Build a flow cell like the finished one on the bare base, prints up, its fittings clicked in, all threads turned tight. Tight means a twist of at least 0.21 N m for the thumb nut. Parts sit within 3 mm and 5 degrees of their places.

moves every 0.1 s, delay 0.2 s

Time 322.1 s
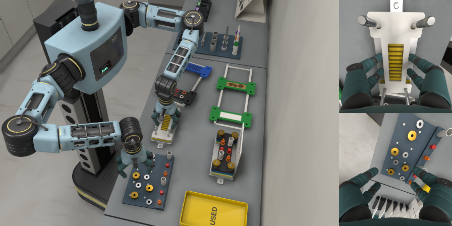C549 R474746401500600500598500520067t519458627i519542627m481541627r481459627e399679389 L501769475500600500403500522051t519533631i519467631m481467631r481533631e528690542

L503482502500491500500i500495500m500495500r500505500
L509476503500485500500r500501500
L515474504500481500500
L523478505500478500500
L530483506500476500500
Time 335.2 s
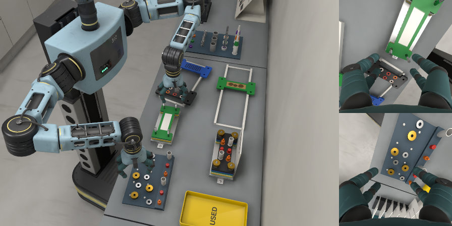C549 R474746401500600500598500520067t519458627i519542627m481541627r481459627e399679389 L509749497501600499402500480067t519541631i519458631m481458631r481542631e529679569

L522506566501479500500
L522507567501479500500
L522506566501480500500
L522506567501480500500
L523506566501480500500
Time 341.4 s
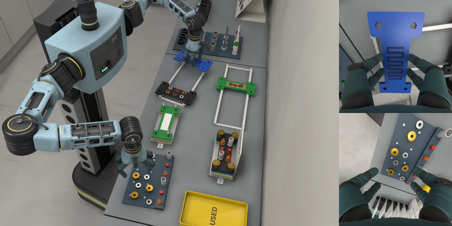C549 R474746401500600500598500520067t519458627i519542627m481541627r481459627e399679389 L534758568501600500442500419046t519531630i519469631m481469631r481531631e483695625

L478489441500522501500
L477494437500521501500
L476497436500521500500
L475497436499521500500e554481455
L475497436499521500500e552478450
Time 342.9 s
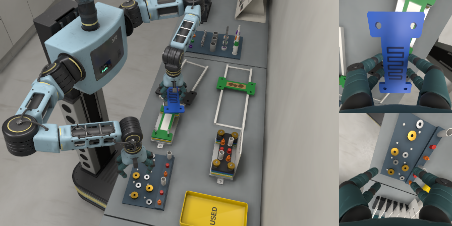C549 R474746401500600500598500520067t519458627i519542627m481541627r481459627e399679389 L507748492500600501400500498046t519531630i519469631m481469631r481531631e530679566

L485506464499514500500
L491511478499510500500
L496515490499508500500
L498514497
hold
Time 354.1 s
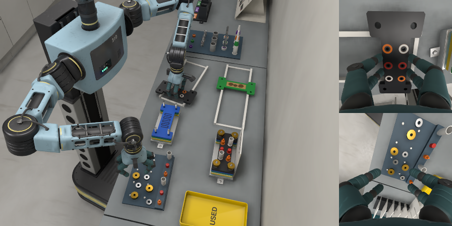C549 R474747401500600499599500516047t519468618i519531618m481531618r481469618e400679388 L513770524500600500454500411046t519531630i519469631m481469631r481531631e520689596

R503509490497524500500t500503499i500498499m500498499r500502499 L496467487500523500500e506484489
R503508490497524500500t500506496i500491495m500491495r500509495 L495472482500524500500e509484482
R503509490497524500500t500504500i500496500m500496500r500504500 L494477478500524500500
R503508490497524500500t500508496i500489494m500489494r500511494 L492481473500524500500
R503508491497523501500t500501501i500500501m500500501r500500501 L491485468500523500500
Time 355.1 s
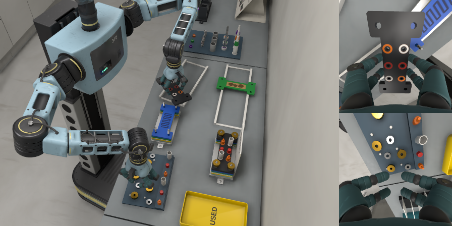C549 R477754392495600492587500452020t519482608i519518608m481518609r481482609e406680388 L508750507500600501410500456046t519531630i519469631m481469631r481531631e527679579

R503508491497523502500 L488496457499524500500
R503508491498523502500 L489496457499524500500e500497453
R503509490498523502500 L489497458499523500500
R503508490498524502500 L490498462499522500500
R503509491498524502500 L491501467499520500500
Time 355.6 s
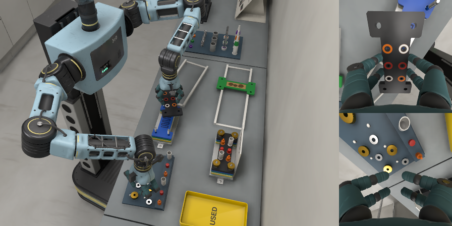C549 R479758388489599491566500425021t519482609i519519609m481518609r481482609e411681388 L504748488500600501401500489046t519531630i519469631m481469631r481531631e530678558

R503507492498522503500 L494505477499517500500
R503507493498519503500 L497510487499513500500
R503504495499514502500 L499512496499509500500
R502503497499510501500 L499513500499507500500
hold
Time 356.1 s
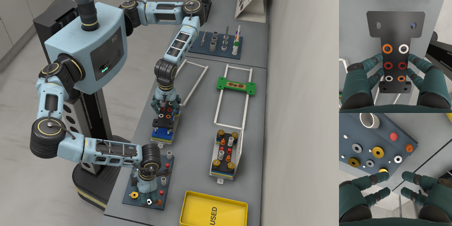C549 R480762383483598493537500407021t519482609i519519609m481518609r481482609e417682389 L501749475500600501401500517046t519531630i519469631m481469631r481531631e528679545

hold
hold
L500500502
hold
hold
hold
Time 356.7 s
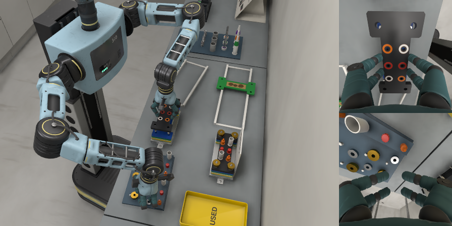C549 R481763382481598494529500404021t519482609i519519609m481518609r481482609e419682389 L500753475500600500403500523046t519531630i519469631m481469631r481531631e528681544

hold
hold
R499499502500501500500
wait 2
R500499502
hold
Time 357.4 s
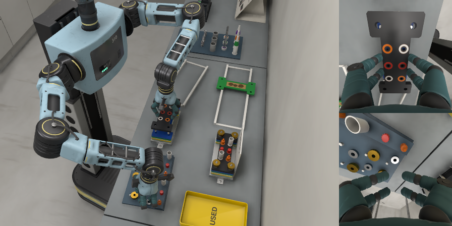C549 R481763383481598495528500404021t519482609i519519609m481518609r481482609e419682389 L501753475500600500403500523046t519531630i519469631m481469631r481531631e528681544

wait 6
L500501502
L500503502
L500506502
L499508502
L499515502
L499521501
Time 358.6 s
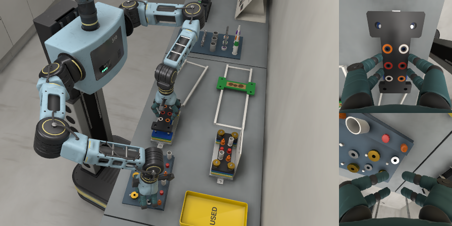C549 R481763383481598494528500404021t519482609i519519609m481518609r481482609e419682389 L501755475500600500403500523046t519531630i519469631m481469631r481531631e528681544

L500523501
L500519501500500500500
L499512502
hold
hold
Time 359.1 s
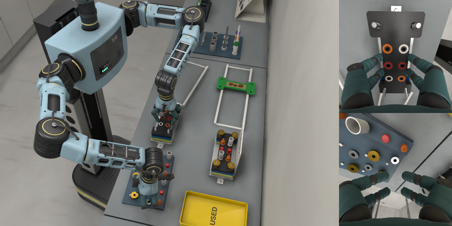C549 R481763383481598495528500404021t519482609i519519609m481518609r481482609e419682389 L501763475500600500403500523046t519531630i519469631m481469631r481531631e528685543

hold
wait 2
R498509502 L500500501t500490498i500518495m500519495r500481495
R497520502 Lt500497500i500506499m500506499r500494499
R497531502 Lt500501500i500499500m500499500r500501500
R498534501 L499500501t500503500i500497500m500497500r500503500
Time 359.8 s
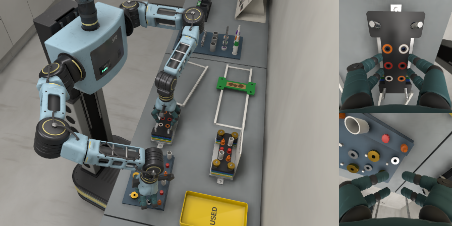C549 R481765383481598495528500404021t519482609i519519609m481518609r481482609e419682389 L501764475500600500403500523047t519531630i519468631m481468631r481531631e528686543

R499529501 Lt500505500i500495500m500495500r500505500
R500521501t500505500i500496501m500495500r500505500 L499498502t500510500i500491500m500491500r500510500
R499511501 L500486504t500507500i500493500r500508500
Rt500505500i500495500m500495500r500505500 L502473508m500496500r500505500
R499500502t500505500i500495500m500495500r500505500 L505462518
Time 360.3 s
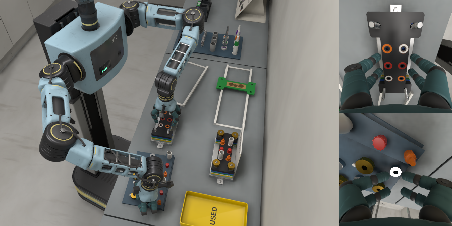C549 R480777383481598495528500404016t519484609i519517609m481516609r481484609e422687390 L501764475500600500403500523062t519540631i519461631m481461631r481539631e528686542

Rt500499500i500500499m500495500r500505500 L509458531
Ri500501500m500495500r500505500 L513463545e503479549
Rm500495500r500505500 L516470555
Rm500495500r500505500 L518479562
Rt500502500i500498500m500499499r500501499 L518485565
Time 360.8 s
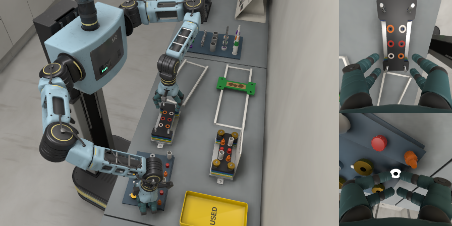C549 R480777383481598495528500404012t519486609i519515609m481509609r481491609e422688390 L504749485500600499403500523067t519541631i519459631m481459631r481541631e530679554

Rt500503499i500497499m500499498r500501498 L518489566
Rt500502499 L519491566
Rt500502499i500497499m500498498r500502498 L520491566
L522491565
L523491565
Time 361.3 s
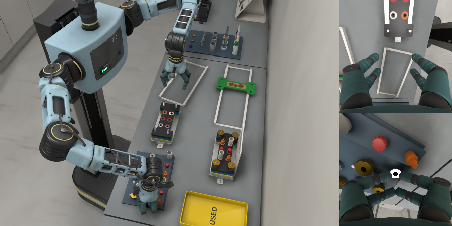C549 R480777383481598495528500404010t519487609i519514608m481507608r481493608e422688390 L512743512500600499403500523067t519541631i519459631m481459631r481541631e525678584

L523491564
L522491565
L520491564
L516492561
L512493555e455521525
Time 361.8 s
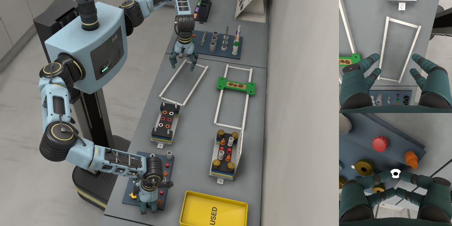C549 R480777383481598495528500404010t519487609i519514609m481507608r481493608e422688390 L521739539500600499403500523067t519541631i519459631m481459631r481541631e507686612

Re502498501 L507495544
L503496532
L501498518
L500499509
hold
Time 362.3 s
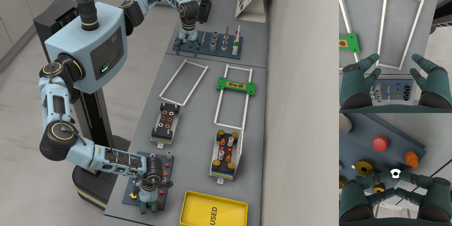C549 R480777383481598494528500404010t519487609i519514609m481507608r481493608e423688390 L526736558500600499403500523067t519541631i519459631m481459631r481541631e488694623

hold
hold
R500488503500498500500
R501475508500496500500
R505465520500493500500
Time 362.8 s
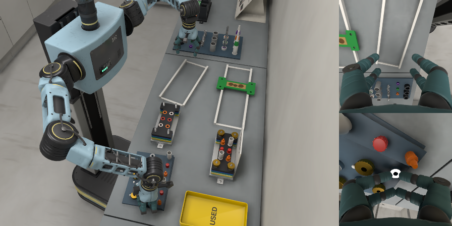C549 R480777383481598494528500404010t519487609i519513609m481507608r481493608e423687390 L526736559500600500403500523067t519541631i519459631m481459631r481541631e487694624

R508463533500491500500i500497498e500484501
R511469547500490500500m500498499r500502499e510483504
R514476557500490500500t500502499i500496497m500497498r500503498
R516483562500491500500t500503499i500495497
R517487564500491501500m500496498r500504498
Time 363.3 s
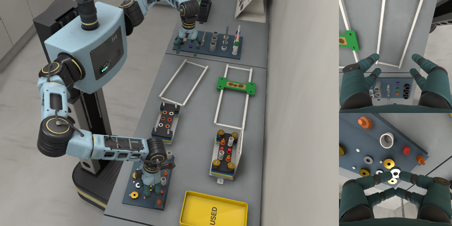C549 R483764395483598492539499408010t519487609i519513609m481507608r481493608e422682390 L526736559500600500403500523067t519541631i519459631m481459631r481541631e487694624

R517488565501491500500t500503498i500494496m500496497r500504497
R516489565501491500500e537493517
R516489565501491500500t500504497m500496497r500504497e538492520
R516489565501491500500e540492524
R516489565501491500500
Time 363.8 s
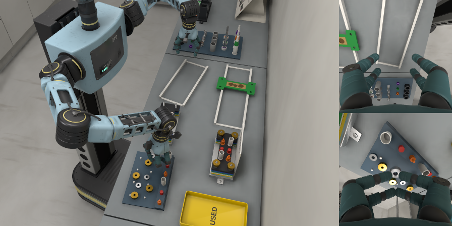C549 R491759421483598489551499414010t519487609i519513609m481506608r481494608e434679394 L526736559500600500403500523067t519541631i519459631m481459631r481541631e487694624

R516489564501491500500
R516489564500491500500
R516489564501491500500
R517489564501491499500e537497541
R516489564501491499500
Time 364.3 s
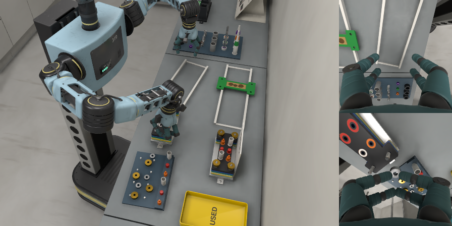C549 R498754449484598487562499421010t519487609i519513609m481506608r481494608e451676406 L526736559500600500403500523067t519541631i519459631m481459631r481541631e487694624

R516489564500491499500
R515489563500491500500
R514492558501491500500
R512497550501492499500
R509506535501493499500
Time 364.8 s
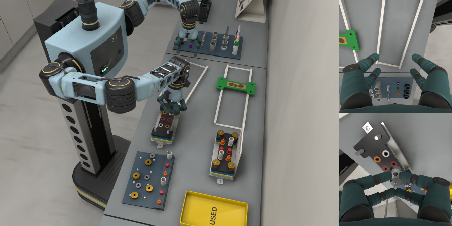C549 R505750476486598485572499430009t519487609i519513609m481506608r481494608e465676424 L526737559500600500403500523067t519541631i519459631m481459631r481541631e487694624

R505514521501494499500e509508522
R502519509
R500519503501497499500
R499513500t500503498i500495497m500497498r500503498
Rt500502499i500497498m500498499r500502499
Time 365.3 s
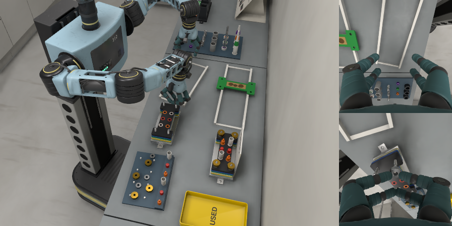C549 R509754488487598484578500437009t519487609i519513609m481506608r481494608e471679437 L526737559500600500403500523067t519541631i519459631m481459631r481541631e487694624

Ri500497499m500499500r500501500
hold
hold
Ri500497498
hold
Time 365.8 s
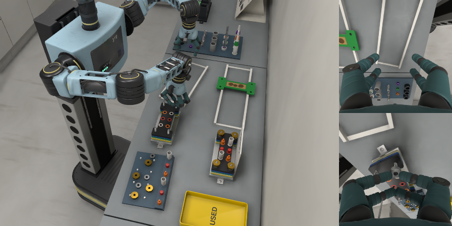C549 R509756488488598485578500438010t519487609i519513609m481507609r481494609e471681437 L526737559500600500403500523067t519541631i519459631m481459631r481541631e487694624

R498500498
hold
R498500498
hold
hold
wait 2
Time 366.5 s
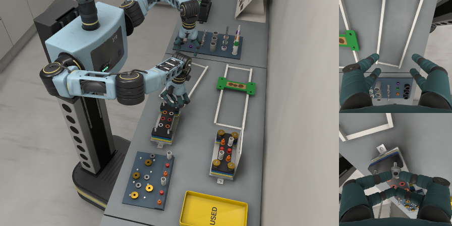C549 R509756488488598485578500438010t519487609i519513609m481507609r481493609e471681437 L526737559500600500403500523067t519541631i519459631m481459631r481541631e487694624

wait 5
R499501499
R499503500
R499506500
R499511500
R499516499
R499516499
R498513499
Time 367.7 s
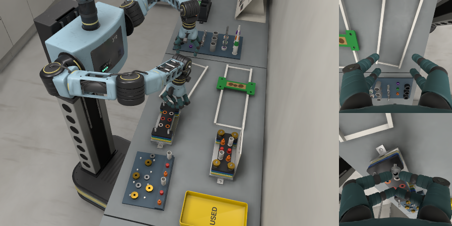C549 R509759488488598485578500438010t519487609i519513609m481507609r481493609e471682437 L526737559500600500403500523067t519541631i519459631m481459631r481541631e487694624

hold
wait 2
R499500499
hold
hold
Rt500501499i500498499m500499499r500501499
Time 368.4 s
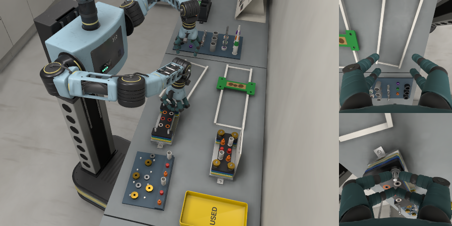C549 R509763488488598485578500438010t519487609i519513609m481507609r481493609e472684438 L526737559500600500403500523067t519541631i519459631m481459631r481541631e487694624

R499501499t500501500i500500501m500501500r500501500
Rt500498500i500502500m500502500r500498500
R498498499t500495500i500505500m500504500r500495500
R498487498499496500500t500492500i500507500m500510500r500489500
R496475495499492500500t500496500i500504500m500510500r500490500
R493468486498487501500t500499500e494480488
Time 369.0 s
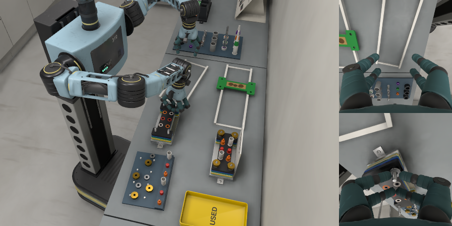C549 R509764487488598485578500438013t519485609i519515609m481509609r481492609e472685438 L526737559500600500403500523067t519541631i519459631m481459631r481541631e487694624

R489468475498484501500e490478479
R484476460497481502500e484477469
R480485449497480502500
R477495441497480502500
R476502438497481502500
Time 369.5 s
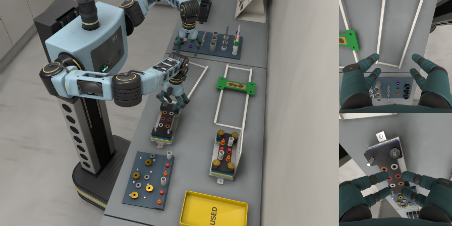C549 R506753480491598480588499453021t519481609i519519609m481518609r481482609e468677431 L526737559500600500403500523067t519541631i519459631m481459631r481541631e487694624

R476507437497481502500
R476509437497482502500e464495458
R475510437497482501500e461495461
R475510437497482501500
R475510437497482501500
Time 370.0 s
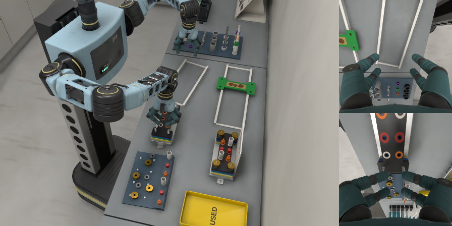C549 R497753455495597475598499480021t519481609i519519609m481519609r481482609e456673412 L526737559500600500403500523067t519541631i519459631m481459631r481541631e487694624

R475510437496482501500
R475510437496482500500e448502470
R475510437497482500500e443509472
R476510437497482500500e436521473
R476511437497483500500e434528478
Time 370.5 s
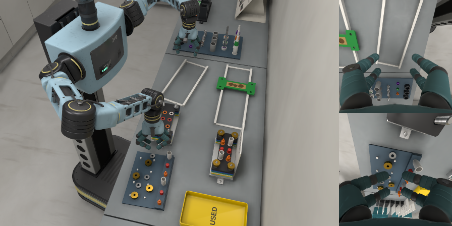C549 R488757429502596471600499506021t519481609i519519609m481519609r481482609e436673397 L526736559500600500403500523067t519541631i519459631m481459631r481541631e487695624

R477510442496484500500e436527484
R479508448496486499500e445524492
R483506460497489500500
R488504472498492500500
R494502484
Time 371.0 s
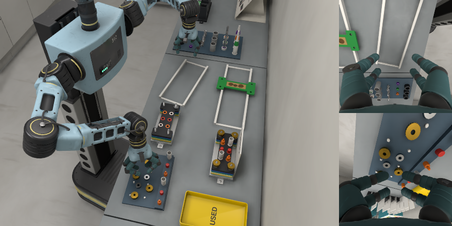C549 R479761404510594469595499530021t519481609i519519609m481519609r481482609e409682388 L526736559500600500403500523067t519541631i519459631m481459631r481541631e487695624

R497501493
hold
hold
hold
hold
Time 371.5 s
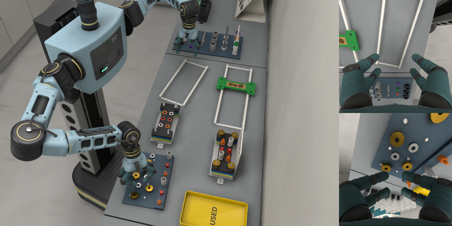C549 R476762396513594468593500537021t519481609i519519609m481519609r481482609e402685388 L526736559500600500403500523067t519541631i519459631m481459631r481541631e487694624

hold
R500500501
hold
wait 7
R498510501
R497521501
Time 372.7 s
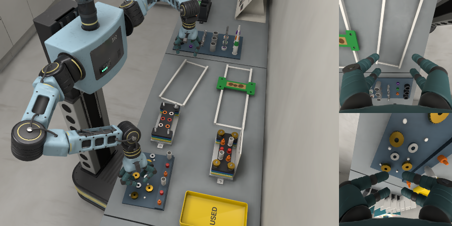C549 R476762396513594468593500537021t519481609i519519609m481519609r481482609e402685388 L526736559500600500403500523067t519541631i519459631m481459631r481541631e487694624

R497531501e507513499
R498534500
R498529501
R499521500
R499511501
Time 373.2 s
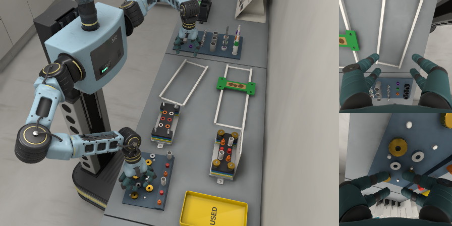C549 R476772397512594468593500537021t519481609i519519609m481519609r481482609e404688388 L526736559500600500403500523067t519541631i519459631m481459631r481541631e487695624

hold
hold
Rt500505500i500495500m500495500r500505500
hold
Rt500505500i500495500m500495500r500505500
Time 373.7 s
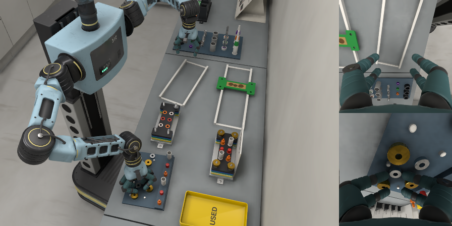C549 R476776397513594468593500537021t519481609i519519609m481518609r481482609e406690388 L526736559500600500403500523067t519541631i519459631m481459631r481541631e487695624

Rt500505500i500495500m500495500r500505500
Rt500501500i500500499m500495500r500505500
Rt500499499m500495500r500505500
Ri500501499m500495500r500505500
R499500500m500495500r500505500
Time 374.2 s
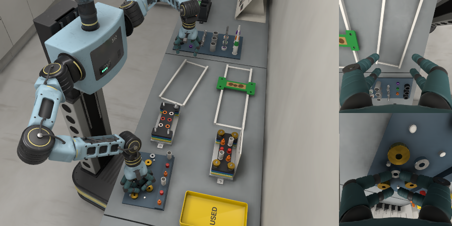C549 R476776397513594468593500537011t519487610i519514609m481511609r481490609e406690388 L526736559500600500403500523067t519541631i519459631m481459631r481541631e487695624

Rt500501500i500499500m500500499r500500499
Rt500503499i500497499m500498498r500502498
Rt500504500i500496500m500497500r500503500
Rt500501500i500499500m500499500r500501500
Rt500501499i500497498m500498499r500502499
Rt500503497i500494496m500495496r500505496
hold
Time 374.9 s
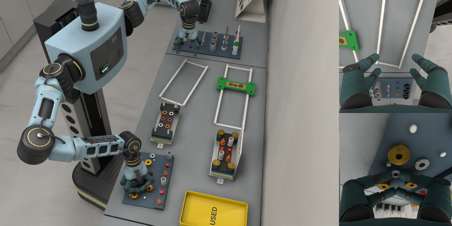C549 R476776397513594468593500537011t519487609i519514609m481507609r481494609e406690388 L526736559500600500403500523067t519541631i519459631m481459631r481541631e487695624

Rt500504497
hold
Rt500504498
hold
hold
R500487503
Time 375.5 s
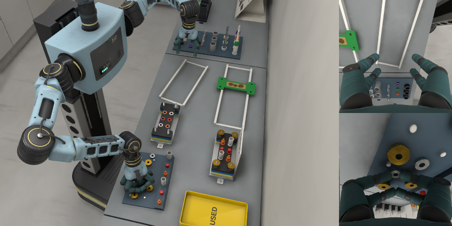C549 R476776397513594468593500537011t519487609i519514609m481506608r481494608e406690388 L526736559500600500403500523067t519541631i519459631m481459631r481541631e487695624

R501475507
R505464520500499499500
R508463533
R511468548500498500500
R514476557
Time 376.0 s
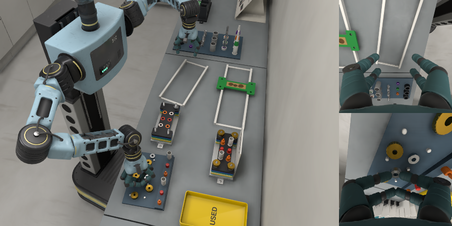C549 R477768400513594468593499537011t519487609i519514609m481506608r481494608e405689388 L526736559500600500403500523067t519541631i519459631m481459631r481541631e487695624

R515482562500498501500e552490507
R516486563e558490512
R516487564500498500500e560492517
R516488564e560495522
R516488565e560497528
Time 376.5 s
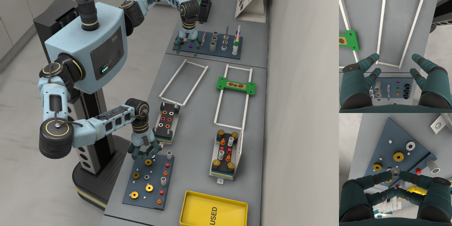C549 R483759424513594468592500539011t519487609i519514609m481506608r481494608e422684390 L526736559500600500403500523067t519541631i519459631m481459631r481541631e487695624

R516488565501498500500e557497532
R515488565e555498538
R515488564
R515488564501498499500
R516488564
